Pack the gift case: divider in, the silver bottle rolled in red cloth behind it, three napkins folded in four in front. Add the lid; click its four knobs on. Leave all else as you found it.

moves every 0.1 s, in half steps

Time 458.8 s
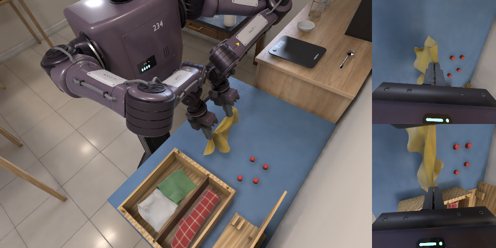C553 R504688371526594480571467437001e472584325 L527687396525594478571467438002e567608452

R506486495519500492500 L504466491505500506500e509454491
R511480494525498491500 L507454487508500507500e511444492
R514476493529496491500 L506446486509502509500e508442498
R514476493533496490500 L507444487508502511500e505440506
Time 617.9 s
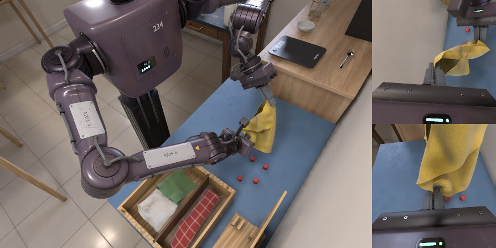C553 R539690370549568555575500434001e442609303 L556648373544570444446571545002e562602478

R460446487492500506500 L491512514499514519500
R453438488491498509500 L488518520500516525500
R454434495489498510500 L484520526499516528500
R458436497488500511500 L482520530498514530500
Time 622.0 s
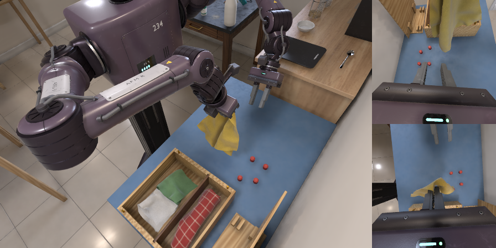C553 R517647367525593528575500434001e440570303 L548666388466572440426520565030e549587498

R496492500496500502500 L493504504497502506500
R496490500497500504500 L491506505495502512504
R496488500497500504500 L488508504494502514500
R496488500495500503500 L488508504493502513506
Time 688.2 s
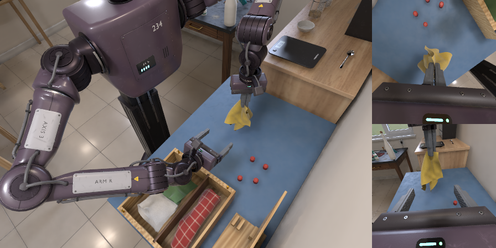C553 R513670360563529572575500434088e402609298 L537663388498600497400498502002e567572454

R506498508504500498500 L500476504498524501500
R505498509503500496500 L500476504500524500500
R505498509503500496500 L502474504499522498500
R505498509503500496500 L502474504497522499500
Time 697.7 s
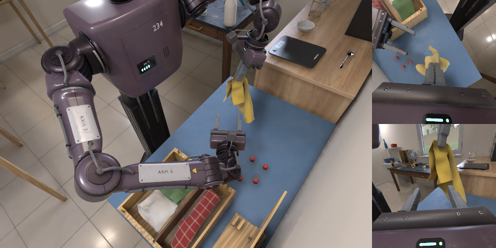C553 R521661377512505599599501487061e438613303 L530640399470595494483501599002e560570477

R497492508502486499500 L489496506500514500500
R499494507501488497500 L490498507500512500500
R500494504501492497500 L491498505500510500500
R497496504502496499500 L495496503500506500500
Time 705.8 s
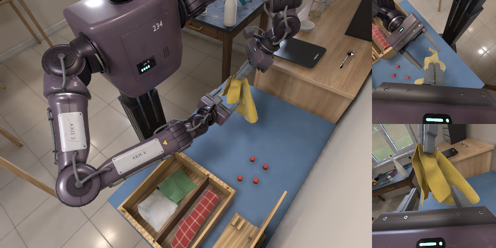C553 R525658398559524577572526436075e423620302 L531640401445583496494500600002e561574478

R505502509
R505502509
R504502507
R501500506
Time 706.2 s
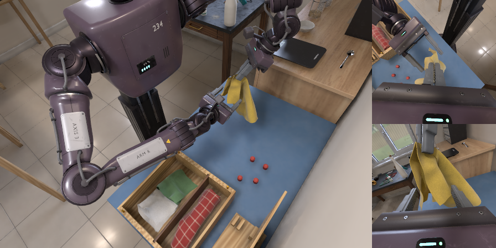C553 R527659400559524577572526436075e425622303 L531641401445583496493500600002e561574478

hold
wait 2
R498500501500500500496
hold
R498500501500500500487
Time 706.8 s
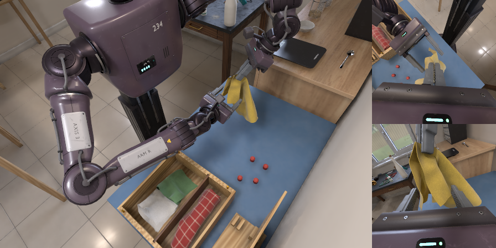C553 R527659400559524577572526436071e426622303 L531640401445583496494500600002e561574478

hold
hold
hold
R497498499500500500490
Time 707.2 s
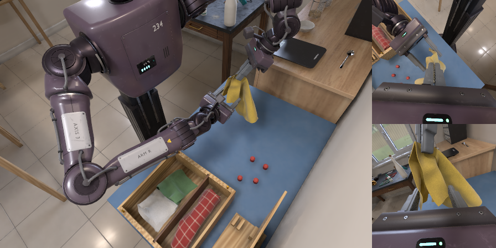C553 R527659400559524577572526436062e426622303 L531640401445583496494500600002e561574478

hold
hold
R498500501499500498497
hold
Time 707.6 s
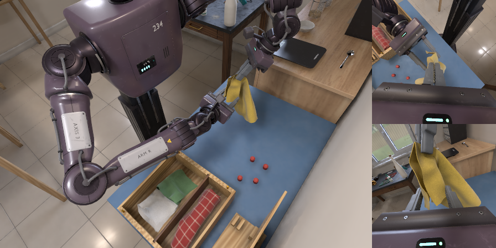C553 R527659400559524577572526436049e426622303 L531640401445583496494500600002e561574478

hold
R496498500500500500490
R497498499500500500490
hold
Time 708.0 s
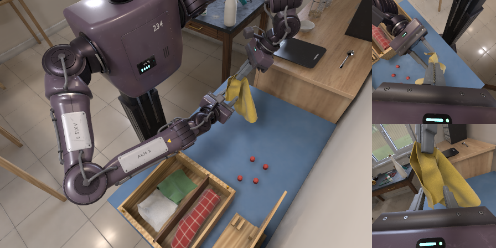C553 R527659400559524577572526436039e426622303 L531640401445583496494500600002e561574478

hold
R498498501500500500497
R498500501500500500508
hold
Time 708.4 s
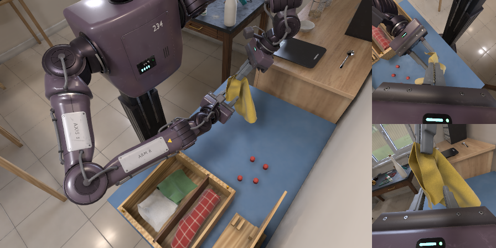C553 R528659400559524577572526436039e427622303 L531640401445583496494500600002e561574478

hold
hold
hold
hold
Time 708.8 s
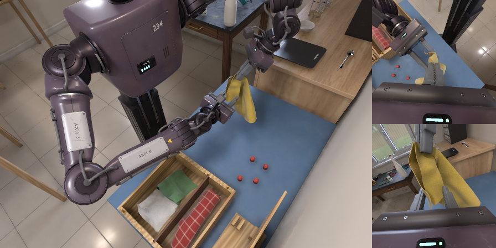C553 R528660400559524577572526436037e427622303 L531640401445583496494500600002e561574478

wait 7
R497498499500500500503
R497498499500500500509
R499500498
R500502496500500500516
R502502495
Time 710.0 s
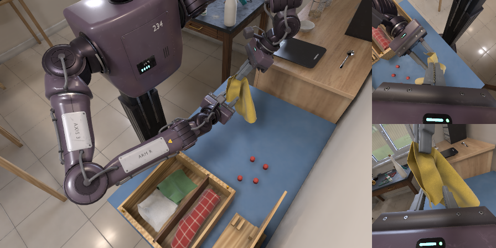C553 R528660399559524577572526436037e427622303 L531640401445583496494500600002e561574478

R503502494500500500522
R502502495
R500500496500500500509
R499500498
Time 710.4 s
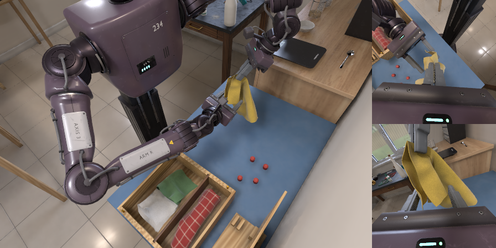C553 R529660398559524577572526436061e427622303 L531641401445583496494500600002e561574478

R499500498
hold
hold
hold
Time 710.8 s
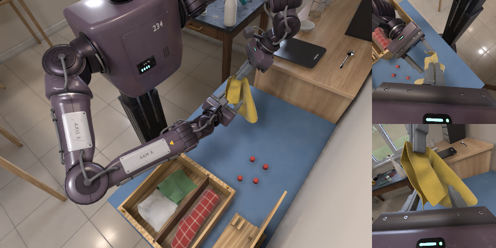C553 R529661398559524577572526436061e427622303 L531640401445583496494500600002e561574478

R498500501
R499500503
R501502506
R502502508
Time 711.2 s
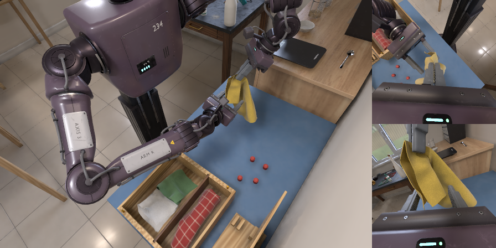C553 R530661398559524577572526436061e428622304 L531640401445583496494500600002e561574478

R502502508e513498502
R504502507
R503502505
hold
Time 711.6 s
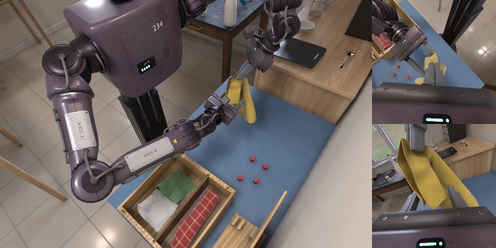C553 R531662400559525577572526436061e430623304 L531641401445583496494500600002e561574478

R496498502
hold
hold
hold
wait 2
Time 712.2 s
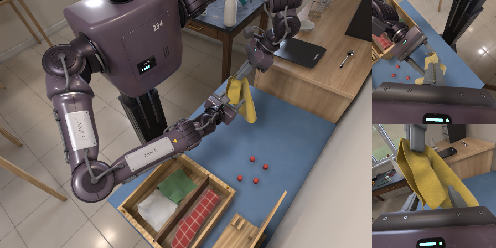C553 R531662400559524577572526436061e430623304 L531641401445583496494500600002e561574478

R495498503499500498494
R493498504
R492498502500500500489
R492496502
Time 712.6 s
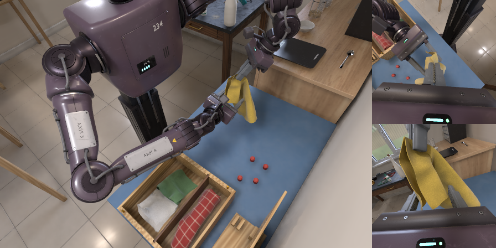C553 R530662401559525577572526436055e430623304 L531640401445583496494500600002e561574478

R492496502500500500490
R492496502500500500496
R491498500500500500490
R491498500502500499490
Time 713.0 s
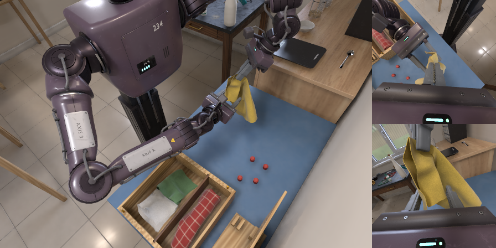C553 R529661401559524577572526436046e429623304 L531640401445583496494500600002e561574478

R491496500
R491496500500500500497
R491496500
R491496500500500500497
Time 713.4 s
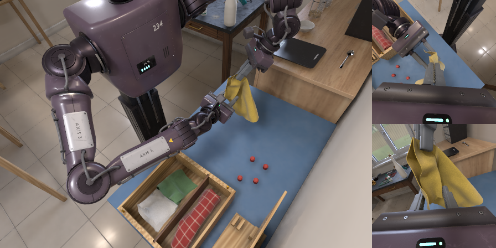C553 R528661401559524577572526436034e427623304 L531640401445583496494500600002e561574478

hold
hold
hold
R496498502
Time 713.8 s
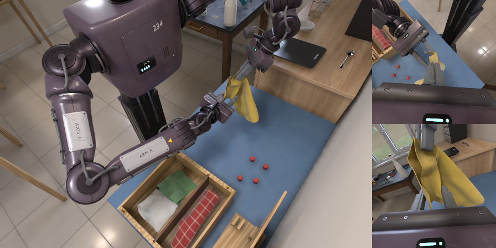C553 R527660401559524577572526436034e427623304 L531641401445583496494500600002e561574478

hold
R496498500
hold
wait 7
R496498500499500498497
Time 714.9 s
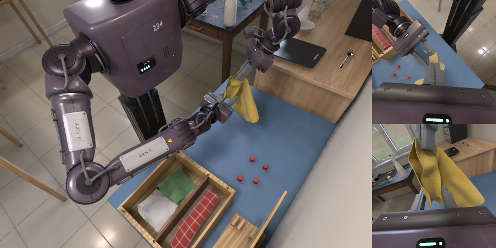C553 R527660401559524577572526436034e427623304 L531640401445583496494500600002e561574478

R496498500499500498496
R497500499500500500508
hold
hold
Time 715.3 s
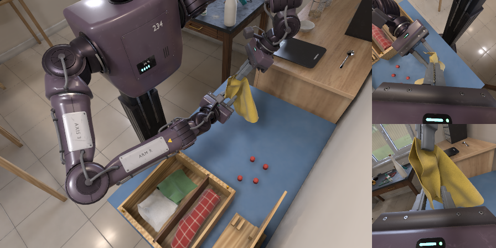C553 R527661401559524577572526436030e427622304 L531640401445583496494500600002e561574478

R496498502
R496498502500500500493
hold
R497498499
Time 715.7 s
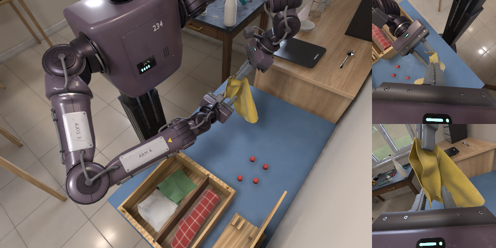C553 R527660401559524577572526436032e427623304 L531640401445583496494500600002e561574478

hold
hold
hold
R496498500500500500492
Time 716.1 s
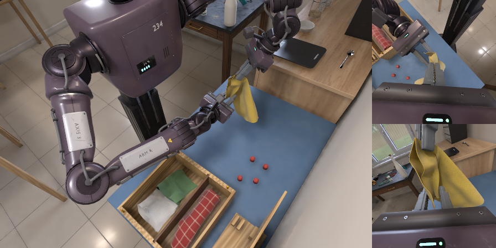C553 R527660401559524577572526436023e427622304 L531640401445583496494500600002e561574478

hold
hold
hold
R497498499500500500497
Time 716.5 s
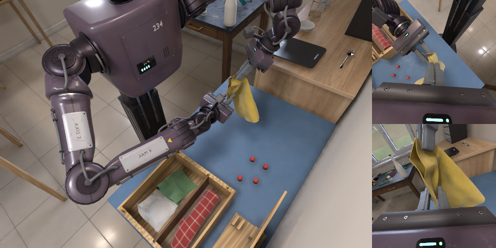C553 R527660401559524577572526436015e427622304 L531640401445583496494500600002e561574478

R496498497500500500508
hold
hold
R496500502499500498494
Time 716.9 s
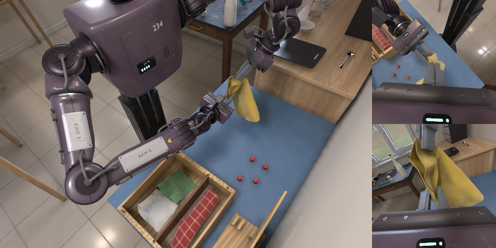C553 R527660401559524577572526436013e427622303 L531640401445583496494500600002e561574478

R496500502499500498493
R496498500500500500493
R497498499
hold
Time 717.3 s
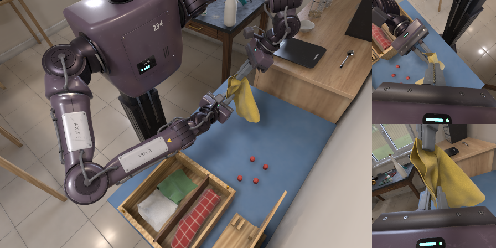C553 R527660401559524577572526436005e427622303 L531640401445583496494500600002e561574478

hold
R496498502500500500495
hold
hold
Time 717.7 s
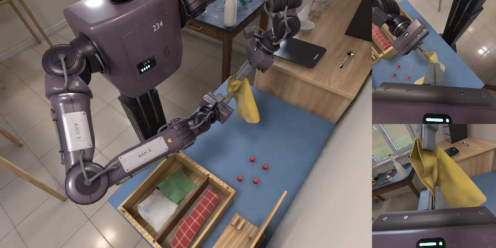C553 R527660401559524577572526436003e427622303 L531640401445583496494500600002e561574478

hold
hold
R497500499
hold
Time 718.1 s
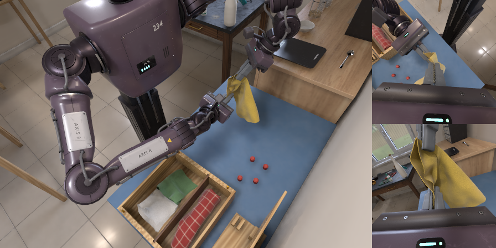C553 R527660401559524577572526436002e427622304 L531640401445583496494500600002e561574478

hold
hold
hold
hold
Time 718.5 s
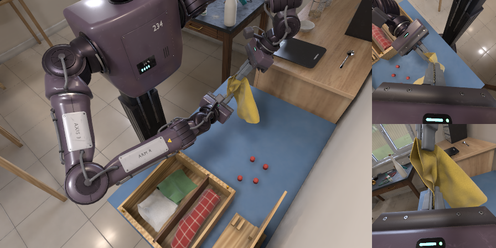C553 R527660401559524577572526436002e427622304 L531641401445583496494500600002e561574478

hold
hold
hold
hold
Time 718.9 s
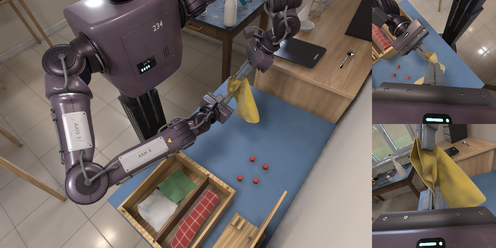C553 R527660401559524577572526436002e427622304 L531641401445583496494500600002e561574478

hold
hold
R496498497498498501500 L497498499499498503500
R495498496495498503500 L497498499497496504500
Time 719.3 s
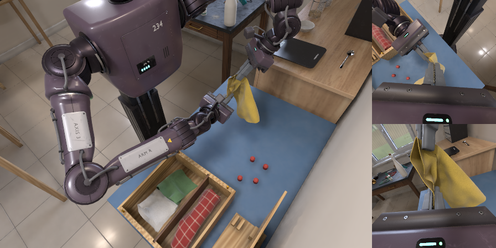C553 R527660400559526577572526436002e427622303 L531640400443582495492500600002e560574478

R495498491489500506500 L499500498497494506500
R494498488486498507500 L498502496495492507500
R493496483484498508500 L498502496496490509500
R493498483483498511500 L498502496496488509500
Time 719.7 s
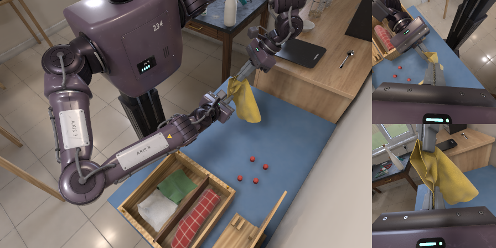C553 R526660397556537574572523434002e428617301 L532641400439578489485503599002e560577481

R492498484483498511500 L498502496494488510500
R492498484482498509500e516462492 L498502496494488510500
R493496483482496509500e519458492 L499502494494488510500
R492498484483496511500 L499504494494488510500
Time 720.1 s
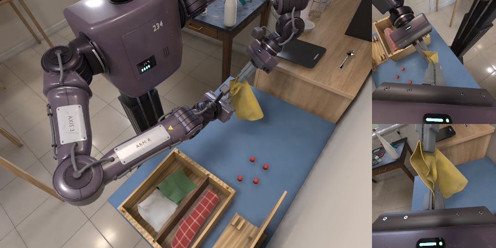C553 R525660393551551569571520433002e431609300 L532642398434573479476506597002e558582486

R493498486485498510500 L499504494494490510500
R493498486484498508500 L500504496495490512500
R492496484482496509500 L499504494497488511500
R493496483483496511500 L497506495496488509500
